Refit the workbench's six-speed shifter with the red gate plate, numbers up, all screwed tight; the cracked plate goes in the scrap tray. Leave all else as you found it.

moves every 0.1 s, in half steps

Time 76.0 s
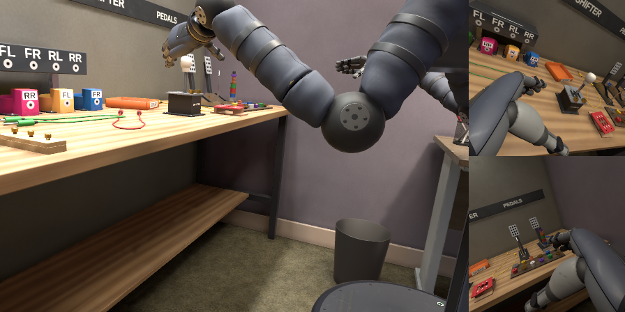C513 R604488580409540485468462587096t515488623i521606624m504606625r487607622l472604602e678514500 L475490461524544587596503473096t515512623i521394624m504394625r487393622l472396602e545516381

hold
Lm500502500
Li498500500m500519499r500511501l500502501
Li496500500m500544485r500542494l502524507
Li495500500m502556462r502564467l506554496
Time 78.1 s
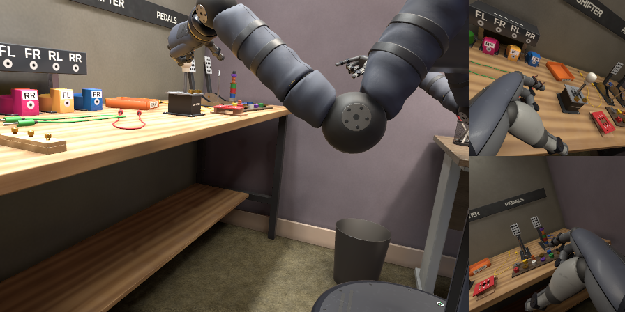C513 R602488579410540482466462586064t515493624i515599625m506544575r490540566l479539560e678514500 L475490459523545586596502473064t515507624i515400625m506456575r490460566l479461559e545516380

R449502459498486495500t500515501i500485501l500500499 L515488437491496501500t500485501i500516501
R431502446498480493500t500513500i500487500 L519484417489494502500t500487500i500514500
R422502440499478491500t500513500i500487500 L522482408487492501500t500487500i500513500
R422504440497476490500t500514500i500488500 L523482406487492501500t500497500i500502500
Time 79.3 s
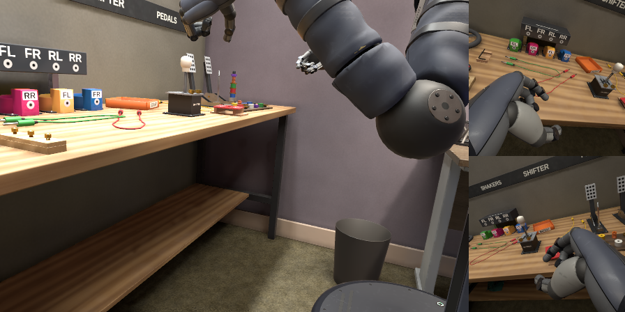C513 R553491537440553440422476557009t516529623i516563624m506544573r490540565l478539559e667514526 L486483419513561578599500484030t515485624i515421625m506456574r490460566l479461559e555511352

R420504439499478491500t501510498i501490498m500500498r500500498l501500498e425506557
R419504439497478490500t499494502i498508502m500500502r500500501l500500501e415504553
R419504439497476490500e407502546
R419502439497476492500l500500501
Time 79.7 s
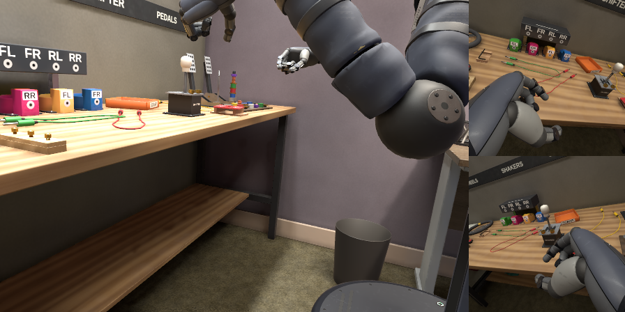C513 R536492522456556430411483542014t515526624i515567625m506544574r490540565l478539559e648515537 L485483419513561578599500484031t515485624i515421625m506456574r490460566l479461559e555511352

R419502439498478493500i500503500r500500501
R419504439499478491500
R417502438497476490500
R417502438497476492500
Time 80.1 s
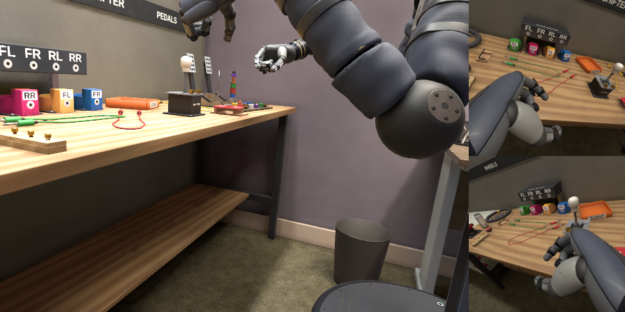C513 R519493508473558423404490526017t515525625i515569625m506544574r490540566l479539560e625514541 L485483419513561578599500484031t515485624i515421625m506456574r490460566l479461559e555511352

R417504436498478493500e391492482
R417504436498478493500
R418502434497476492500
R417502436497476492500
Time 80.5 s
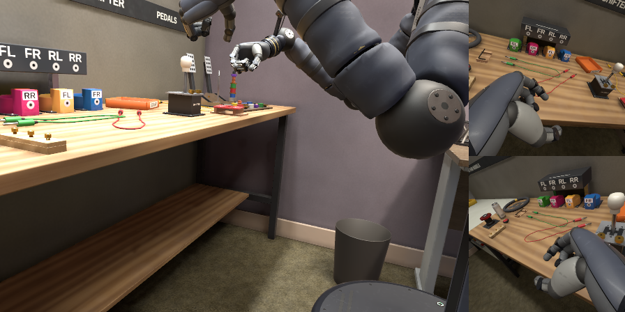C513 R502494493491558419400496508017t515525625i515569625m506544574r490540566l479539560e602510536 L485483419513561578599500484031t515485624i515421625m506456574r490460566l479461559e555511352

R429502445498482493500
R447502458500486496500
R469500475499492497500
R488498491
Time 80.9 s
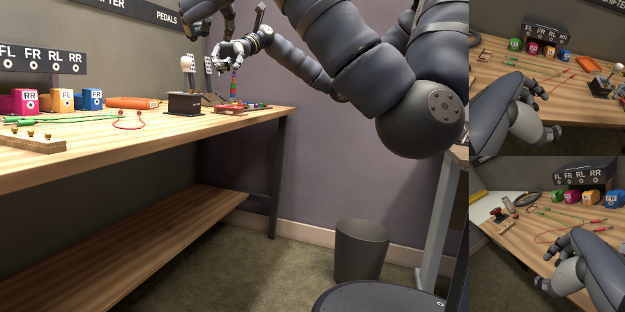C513 R492495485501557418400500499017t515525625i515569625m506544574r490540566l479539560e587505531 L485483419513561578599500484031t515485624i515421625m506456574r490460566l479461559e555511352

R498500499500500500500
hold
hold
B503500495
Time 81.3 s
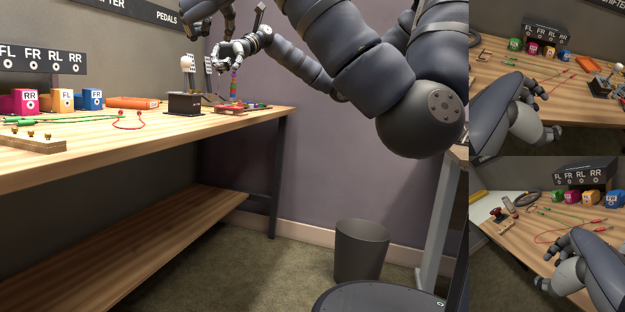C513 R492495485501558418400500499017t515525625i515569625m506544574r490540566l479539560e587505531 L485483419513561578599500484031t515485624i515421625m506456574r490460566l479461559e555511352

B512500483
R499500502 B523499467
R497504507 B533499452
L495504509 B541498442
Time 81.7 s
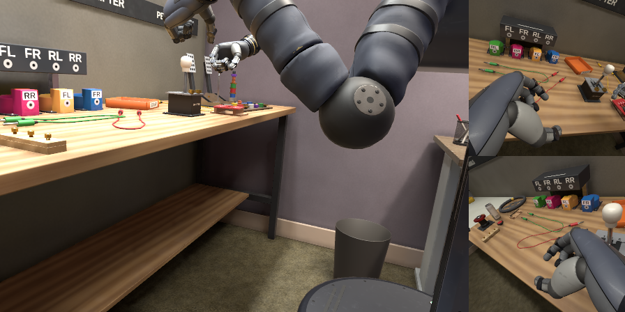C513 R489495501493558419400500508017t515525625i515569625m506544574r490540566l479539560e588505538 L476483436520561577597500475031t515485624i515421625m506456574r490460566l479461559e539511363

L500500506 B546497435
R501500503 B548497432
B546497436
B542498442
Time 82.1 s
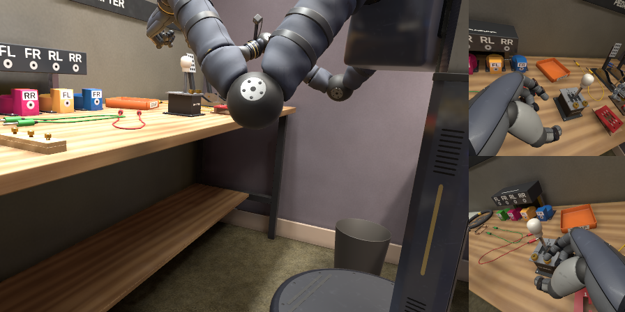C513 R487495538477557421404500528017t515525625i515569625m506544574r490540566l479539560e592505554 L461483477535561571590500456031t515485624i515421625m506456574r490460566l479461559e508511392

B535498452
L501498496 B525499465
L502498494 B514499480
R500496494
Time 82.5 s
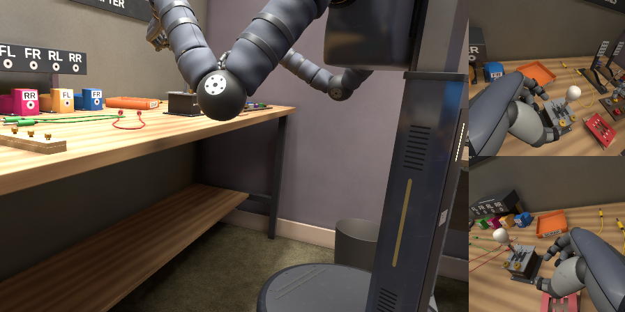C513 R489495559468557424408500539017t515525625i515569625m506544574r490540566l479539560e595505562 L457484501543561566584500446031t515485624i515421625m506456574r490460566l479461559e493511411

R499496491 L501498492
hold
L500500500
hold
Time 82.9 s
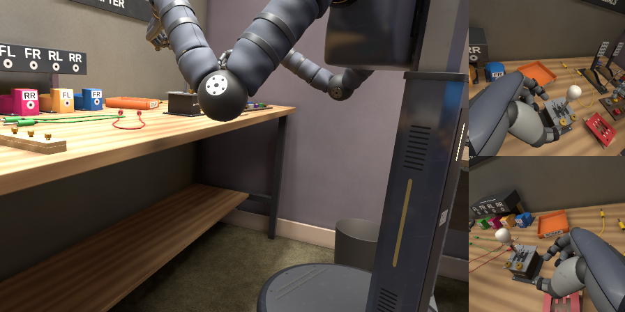C513 R489495558468557424408500539017t515525625i515569625m506544574r490540566l479539560e595505562 L457483500543561566584500446031t515485624i515421625m506456574r490460566l479461559e493511410

hold
hold
L499500519493508508500
L497502542485516518500
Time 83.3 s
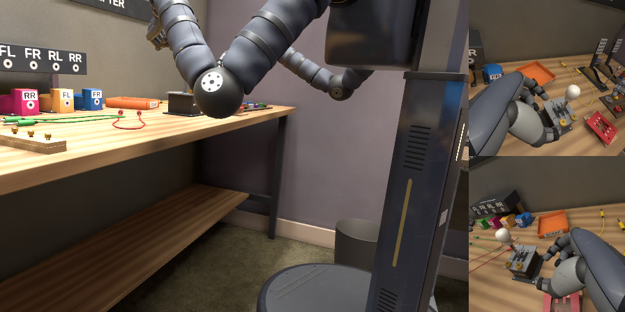C513 R489495557468558425408500539017t515525625i515569625m506544574r490540566l479539560e595505562 L457484503543566562582502442031t515485624i515421625m506456574r490460566l479461559e491510411

L495504552479520520500
L497504552479522520500
L497502552479522522500
L497502552481520523500
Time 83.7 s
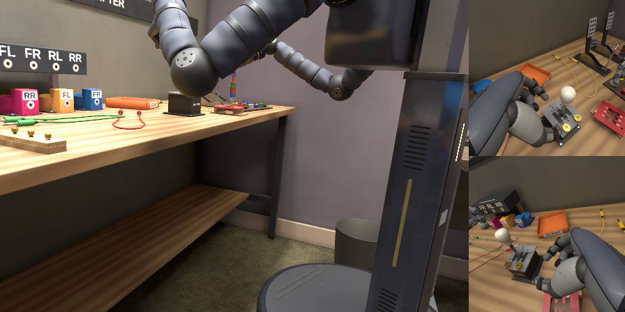C513 R489495558468558425408500539017t515525625i515569625m506544574r490540566l479539560e595505562 L456485512541579545572503430031t515485624i515421625m506456574r490460566l479461559e479502419

L499502553481520521500
L501502554479522520500
L501504552479522522500
L503508548481520521500
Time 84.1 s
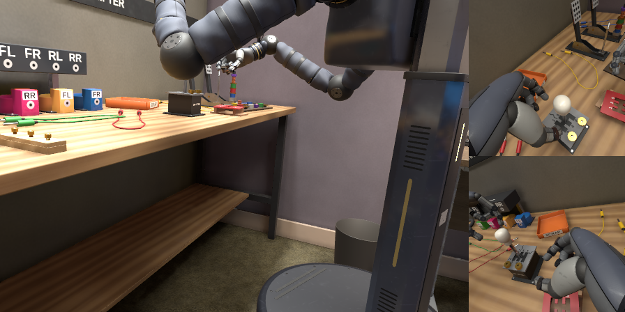C513 R489495558468557425408500539017t515525625i515569625m506544574r490540566l479539560e595505562 L455486524533591525559501419031t515485624i515421625m506456574r490460566l479461559e471494432

L508512535489512513500
L513516522496504505500
L516518515
L517518511502500501500
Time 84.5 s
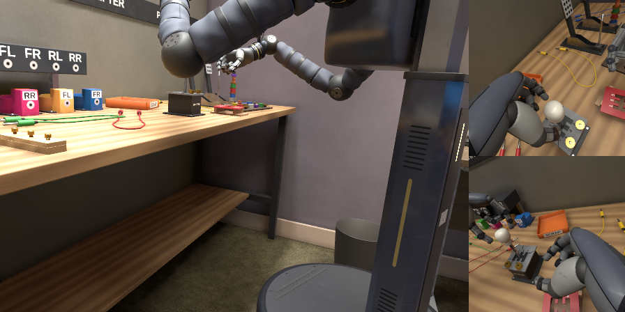C513 R489495558468557425408500539017t515525625i515569625m506544574r490540566l479539560e595505562 L457490529529594518554499416031t515485624i515421625m506456574r490460566l479461559e470493438

L512510507
hold
hold
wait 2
L498500499t500495500i500504500
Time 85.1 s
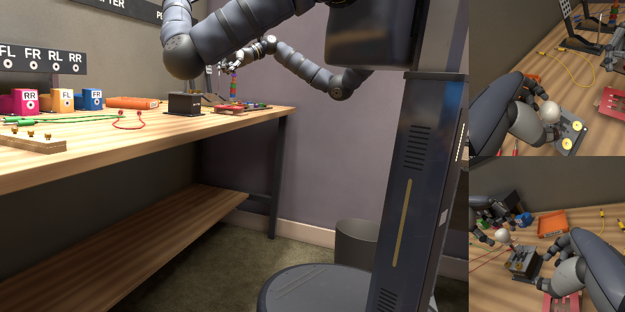C513 R489495558468557425408500539017t515525625i515569625m506544574r490540566l479539560e595505562 L458491530529594519554500416031t515485624i515421625m506456574r490460566l479461559e471494438

Li500505500
Lt500495500
L500500500500498500500t500496500i500504500
L501500498500484500500t500496500i500504500
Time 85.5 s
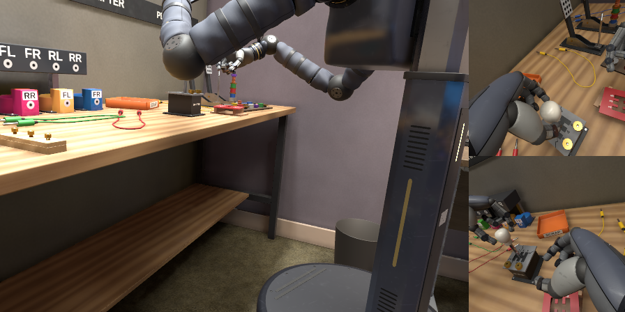C513 R489495558468557425408500539017t515525625i515569625m506544574r490540566l479539560e595505562 L458491530528594519556500417022t515479624i515426625m506456574r490460566l479461559e471494438

L503500499500468500500i500504500
L504498500500462500500t500497500i500504500
L503498499500462500500t500496500i500504500
L503500499500462500500i499499500
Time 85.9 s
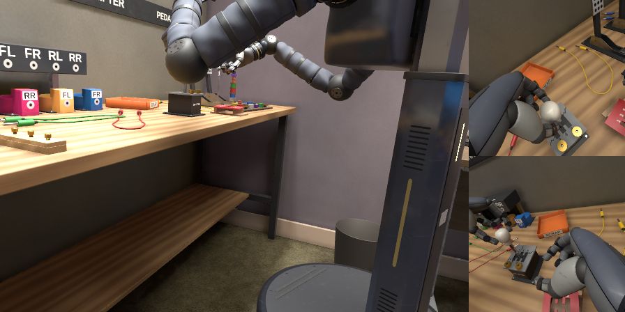C513 R489495558468557425408500539017t515525625i515569625m506544574r490540566l479539560e595505562 L458491530523594526575500433019t515477624i516429625m506456574r490460566l479461559e473496438

L503500499500462500500t502488497i501512497m500500499r500500499
L503500499500462500500t504474492i503525492m500500497r500500497l500500498
L503500499498462499500t505464485i505536485
L503500499498460499500t506465486m500500497r500500497l500500497
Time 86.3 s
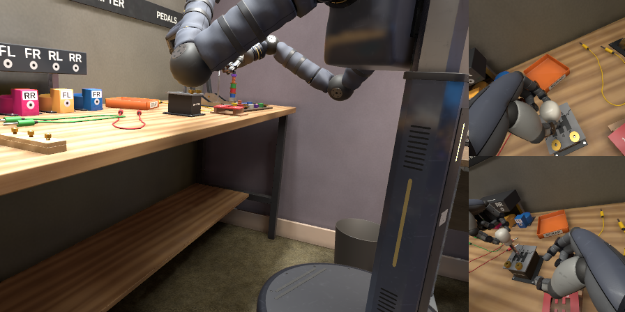C513 R489495558468557425408500539017t515525625i515569625m506544574r490540566l479539560e595505562 L459491530514594532592499461015t511474623i518431625m506456572r490460564l479461557e474497442

L503500499499460502500t508465486i504535485m500500497r500500497
L502500501499462502500t510466486m500500497r500500497l501499498
L500500500500464500500t512466486i502536484m500500497r500500497l501499498
L500500500500478500500
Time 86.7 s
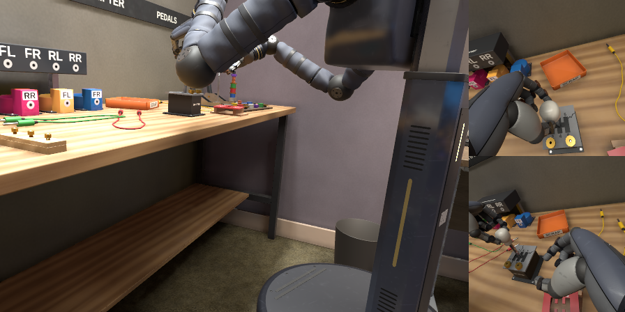C513 R489495558468557425408500539017t515525625i515569625m506544574r490540566l479539560e595505562 L459491530505594534599499487014t510473623i517431625m506456568r490460560l479460555e476498448

L498500499499492502500t514466486m500500497r500500497l500500498
hold
Li505535485m500500497r500499497l500500498
Lt505472490i504527490r500499499
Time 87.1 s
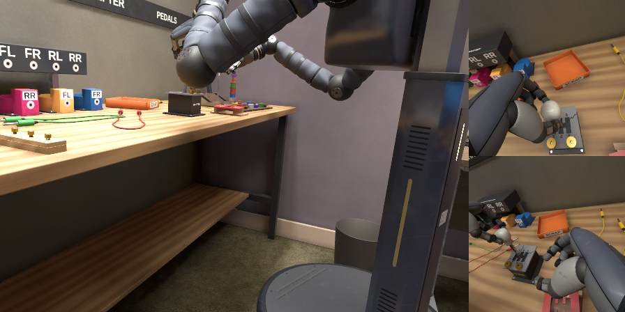C513 R489495557468558425408500539017t515525625i515569625m506544574r490540566l479539560e595505562 L458491530504594534599500489015t517475624i515432625m506456565r490460558l479460553e476498449

L502502501t499490498i501509498m500500501r500500501l501500500
L500504504t497500500i500499500l500500501
L503504520t497502499i501498500
L509504538t498502499i501496500
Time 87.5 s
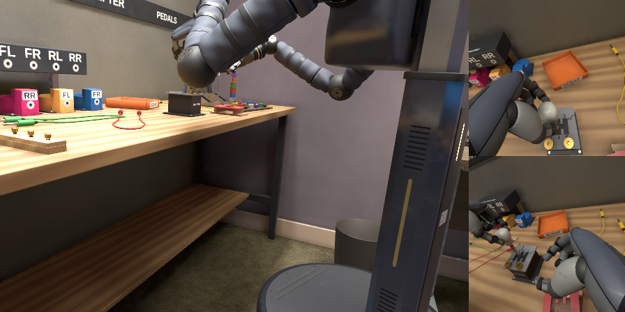C513 R489495557468558425408500539017t515525625i515569625m506544574r490540566l479539560e595505562 L459492532503594534599500489019t514477624i515430625m506456566r491460559l479460553e477498450

L526502532t500503499i500497500
L539498509t501505500m500500502r500500502l500500502
L514498486t501503500i500500501m500500505r500501503l500501504
L480500473t501501501m500500506r500500502
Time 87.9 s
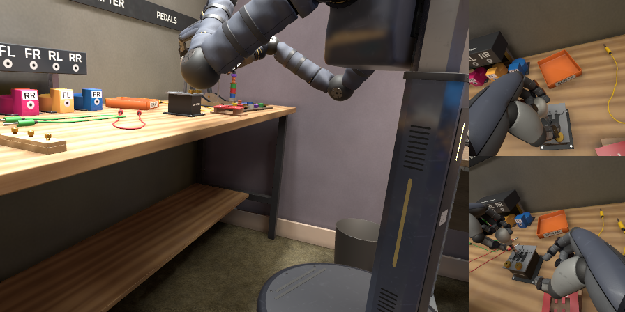C513 R490495558468557424408500539017t515525625i515569625m506544574r490540566l479539560e595505562 L463491534503594534599501489024t515481624i516426626m506456570r491460561l478460556e478499454

L474502462i500501500r500500502l501501503
L487502454i499503499m500500502r500500502
L511502455
L519502462i499505499r500500502l500500501
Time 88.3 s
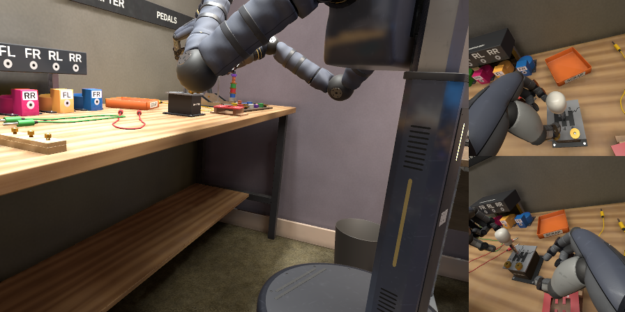C513 R489495558468557425408500539017t515525625i515569625m506544574r490540566l479539560e595505562 L461492526503594534599500489025t515480624i515424626m506456573r491460563l479461558e477500446

L476500484
L432498504
L459498518t500499500i500500501m500500501r499499501
L509500527r499500501l500500501
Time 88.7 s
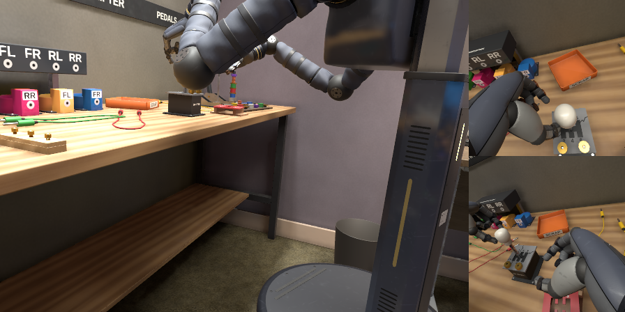C513 R489495557468558425408500539017t515525625i515569625m506544574r490540566l479539560e595505562 L454492526504594534599500489022t513480624i515428626m506457573r490460565l479461559e476499445

L525500535i500499500
L513500544m500500501r500500501
L491502546t503498500
L483504538t504496500
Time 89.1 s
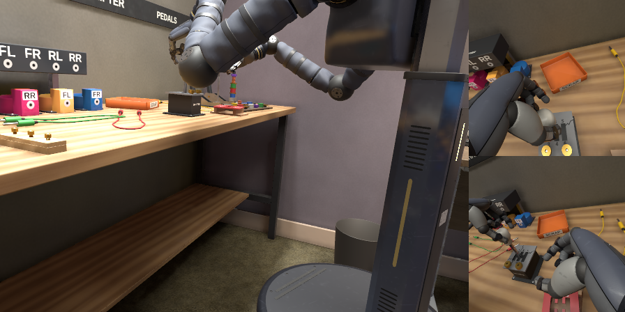C513 R490495558468557425408500539017t515525625i515569625m506544574r490540566l479539560e595505562 L456492534504594534599500489026t514483625i515427625m506457574r490460566l479461559e477498452

L524500516e504498517
L566496495e511508511
L542496480t499499500
L494500472t499500500
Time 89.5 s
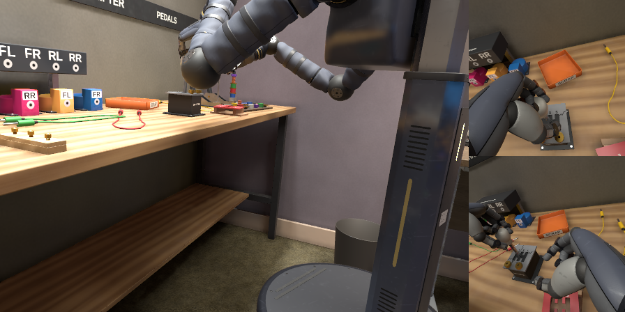C513 R490495558468557424408500539017t515525625i515569625m506544574r490540566l479539560e595505562 L463491534503594534599501489022t516479625i515426625m506457574r490460566l479461560e478499454

L476504463
L487504456
L509502454i499503500
L517500462
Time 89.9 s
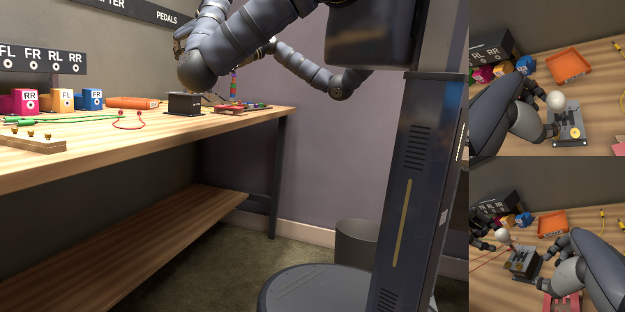C513 R489495557468557425408500539017t515525625i515569625m506544574r490540566l479539560e595505562 L461492526503594534599500489023t516479625i515424625m506457574r490460566l479461560e478500446

L476498484i500504500
L431496506
L458498520i501500500
L509500527
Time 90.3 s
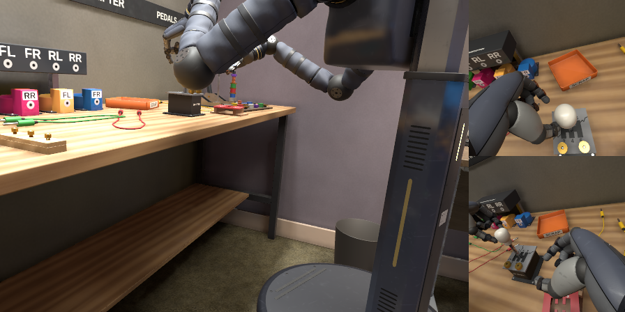C513 R489495558468558425408500539017t515525625i515569625m506544574r490540566l479539560e595505562 L454492525504594534599500489021t515479625i515428625m506457574r490460566l479461560e476499445

L527500536t500501500
L515502544t503501500e502492533
L491504546t504499500
L481504538i499500500
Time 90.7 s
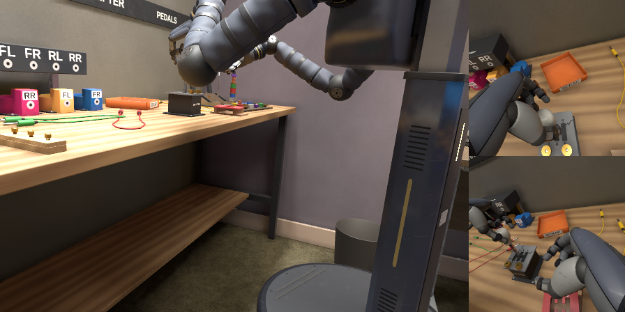C513 R490495558468557425408500539017t515525625i515569625m506544574r490540566l479539560e595505562 L456492535504594534599500489026t515483625i516427625m506457574r490460566l479461560e477498452

L524500516t502495500
L569496494
L542496480t499499500
L493500474m500500501
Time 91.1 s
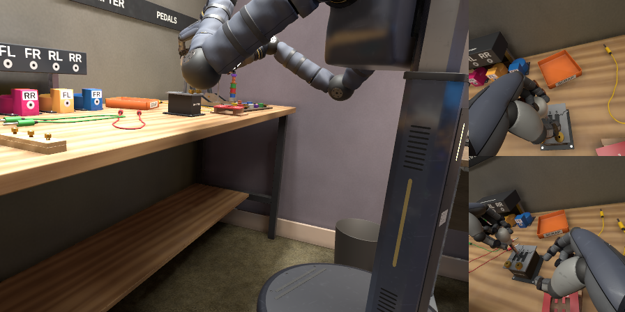C513 R490495558468557424408500539017t515525625i515569625m506544574r490540566l479539560e595505562 L463491534503594534599501489022t516479625i515426626m506457574r490460566l479461560e479499454

L476504463
L487502454
L509502454
L517500462i500504500
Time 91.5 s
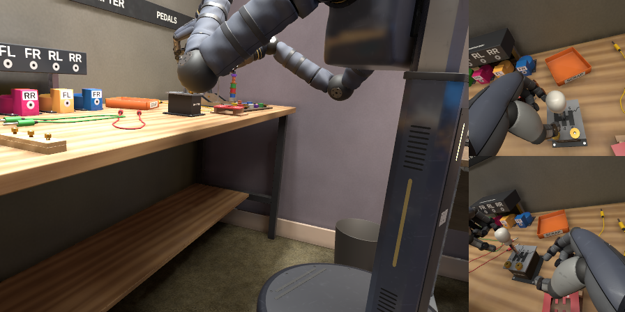C513 R489495557468557425408500539017t515525625i515569625m506544574r490540566l479539560e595505562 L462492525504594534599500489023t515479625i515425626m506456575r490460566l479461560e478500447

L474500484i500505499
L431498506i500502500e480482486
L459498518
L509498527i500499500
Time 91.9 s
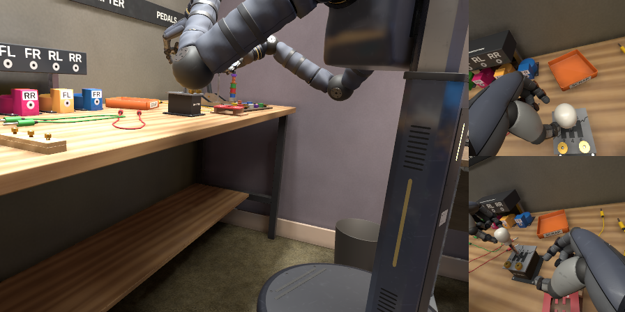C513 R489495557468558425408500539017t515525625i515569625m506544574r490540566l479539560e595505562 L454492526504594534599500489021t513479624i515428626m506456575r490460566l479461560e476499444

L527500536
L515500544
L491502546t504499500
L477504538t505497500
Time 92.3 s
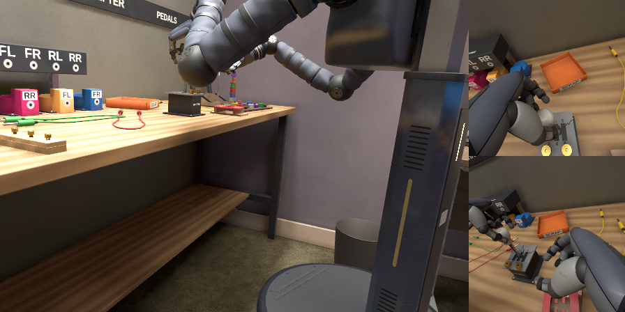C513 R490495558468557425408500539017t515525625i515569625m506544574r490540566l479539560e595505562 L456492535504594534599500489026t515483625i515427625m506456575r490460566l479461560e477498452

L501502513
L531498493t501496499
L530496490
Lt499500500
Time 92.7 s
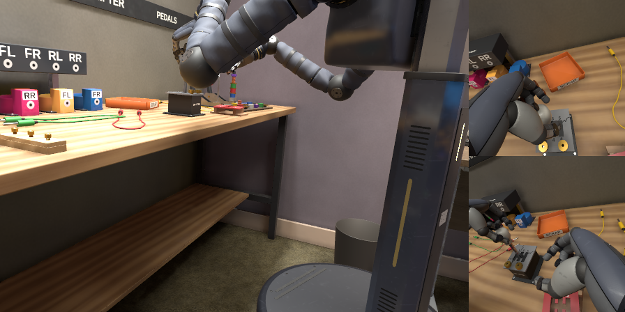C513 R490495558468557425408500539017t515525625i515569625m506544574r490540566l479539560e595505562 L459491534503594534599500489021t517478624i515427625m506456575r490460566l479461560e478498454

Lt498501500
hold
L504502501
L523498502
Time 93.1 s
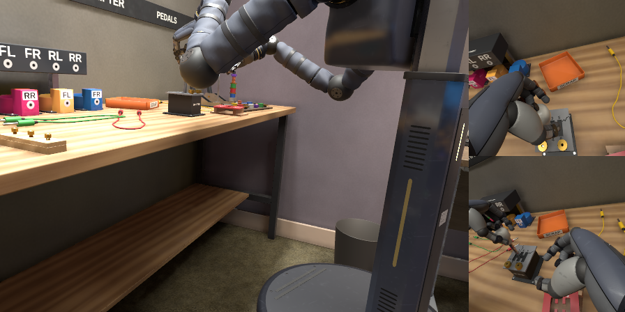C513 R489495558468557425408500539017t515525625i515569625m506544574r490540566l479539560e595505562 L460491535503594534599500489022t515479624i515427625m506456574r490460566l479461560e478498454

L538496502
L514498491
L481502478
L474502462
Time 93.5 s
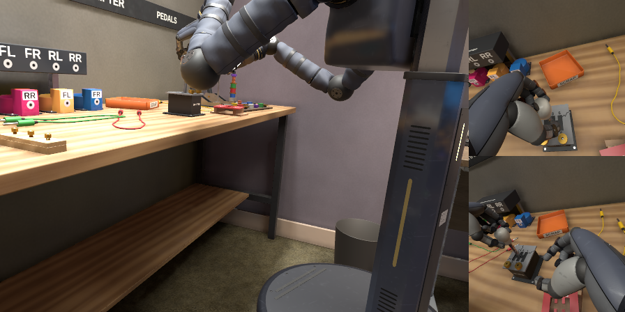C513 R489495558468557424408500539017t515525625i515569625m506544574r490540566l479539560e595505562 L461491532503594534599500489023t515479624i516426625m506456575r490460566l479461560e478499453

L487500454e490502458
L511502455e495504464
L518500464
L475498486i500504500
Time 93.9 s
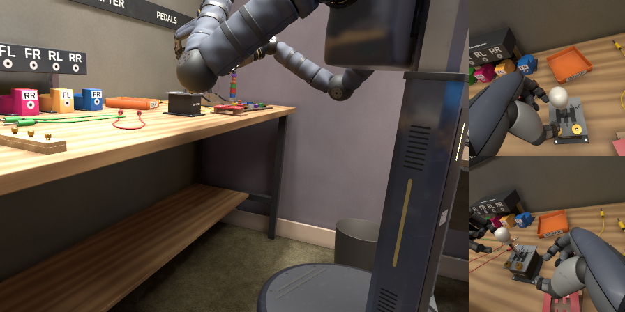C513 R489495557468557425408500539017t515525625i515569625m506544574r490540566l479539560e595505562 L462492524503594534599500489023t515479624i515426625m506456575r490460566l479461560e477500445

L433496507i500502500
L459498518i500501500
L510500525i500499500
L527500536
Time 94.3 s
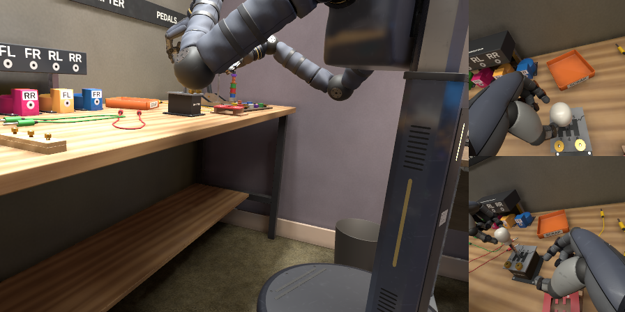C513 R489495557468558425408500539017t515525625i515569625m506544574r490540566l479539560e595505562 L455491526504594534599500489022t513479624i515428625m506456575r490460566l479461560e476499446

L515502544t503501501
L491504546
L481502538t504497500
L524498516
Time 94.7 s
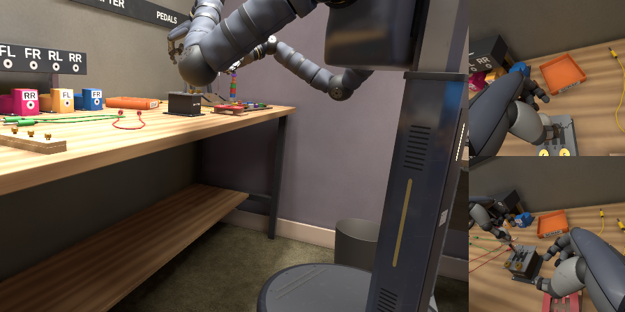C513 R489495558468557425408500539017t515525625i515569625m506544574r490540566l479539560e595505562 L455492536504594533599500489024t516481625i515427625m506456575r490460566l479461560e477497454

L567496493t501496500
L542498480t499499500
L491500473e491500473
L476502463e487498461
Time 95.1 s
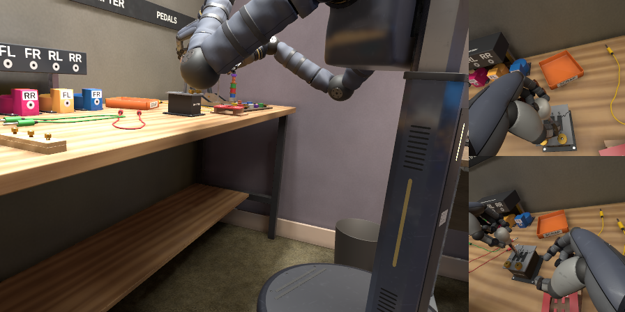C513 R490495558468557424408500539017t515525625i515569625m506544574r490540566l479539560e595505562 L461491532503594534599501489023t516479624i516424626m506456575r490460566l479461560e478499453

L486502452i499503500
L512502453i499504499
L518502464i499505499
L475500486
